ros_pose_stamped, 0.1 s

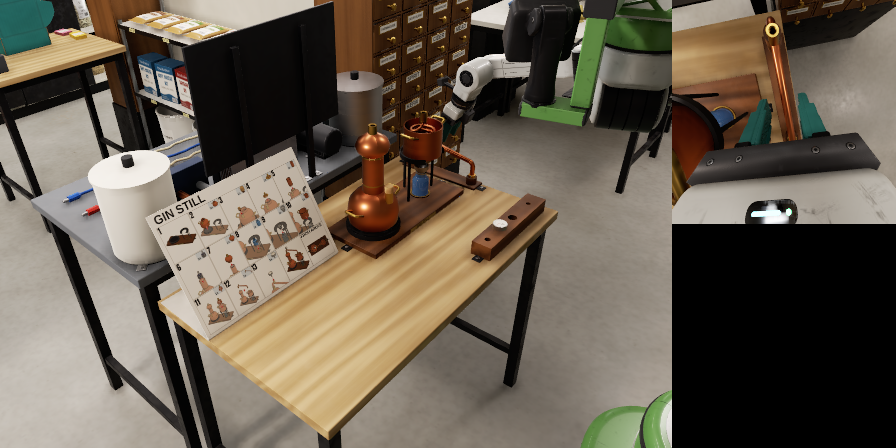R 815 -469 149, 35 -17 -92, -23 -97 9, 39. Base. Camera 278 1081 921, 43 -71 -56, -87 -50 -4
pose: {position: {x: 0.8155, y: -0.4686, z: 0.1494}, orientation: {x: 0.974, y: -0.106, z: 0.187, w: 0.067}}
gripper: {position: 0.0393}
base: {forward: 0.0000, left: 0.0000, turn_left: 0.000}

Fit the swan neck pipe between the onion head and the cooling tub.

pose: {position: {x: 0.8171, y: -0.4691, z: 0.1470}, orientation: {x: 0.974, y: -0.106, z: 0.187, w: 0.067}}
